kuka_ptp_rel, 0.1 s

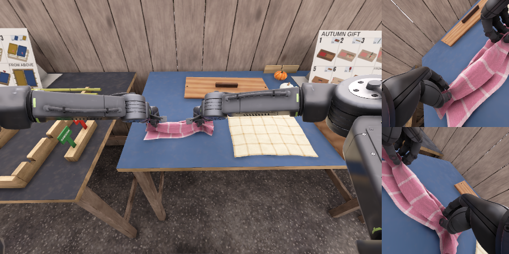R joints 98 25 -113 97 54 -52 74, 583 -30 31, 5 1 -100, 96 27 5, 0, tips 14 38 102, 17 49 105, 4 50 104, -10 45 102, -23 47 92. L joints 104 40 -119 107 51 -55 83, 576 141 37, 6 0 -100, -100 4 -6, 1, tips 14 -36 102, 18 -48 105, 3 -51 104, -10 -46 102, -24 -48 92. Torso joints 611. Base. Head 0 46. Camera 135 1 482, 69 0 -72, 0 -100 0

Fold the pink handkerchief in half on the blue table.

R: PTP_REL {A1 0.69, A2 -0.02, A3 0.04, A4 -0.09, A5 0.95, A6 -0.05, A7 -0.52}
R: GRIP(0.2)
L: PTP_REL {A1 0.70, A2 0.09, A3 0.16, A4 0.03, A5 0.96, A6 -0.17, A7 -0.65}
L: GRIP(0.0)
